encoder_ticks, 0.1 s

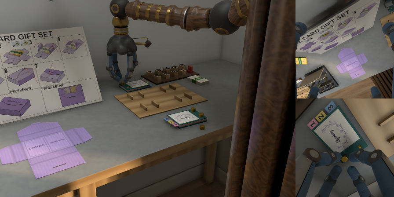R joints 14 62 -63 59 -128 95 117, 839 -88 51, 0 0 -100, -15 99 0, 27, tips 0 -24 179, 23 2 179, -1 23 178, -23 0 179. L joints -41 102 82 84 -98 -98 64, 773 241 406, 4 -2 -100, 32 -95 3, 195, tips 0 110 179, 110 0 179, 0 -110 179, -110 0 179. Torso joints 366. Camera -255 396 470, 80 -44 -40, -48 -87 0
2209,2749,1326,2716,592,3127,3383,27,0,-24,179,23,2,179,-1,23,178,-23,0,179,1584,3209,2985,3008,928,938,2775,195,0,110,179,110,0,179,0,-110,179,-110,0,179,366

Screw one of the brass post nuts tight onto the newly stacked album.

2219,2769,1285,2718,630,3113,3118,26,0,-22,178,22,1,179,0,22,178,-22,0,179,1584,3209,2985,3008,928,939,2775,195,0,110,179,110,0,179,0,-110,179,-110,0,179,366
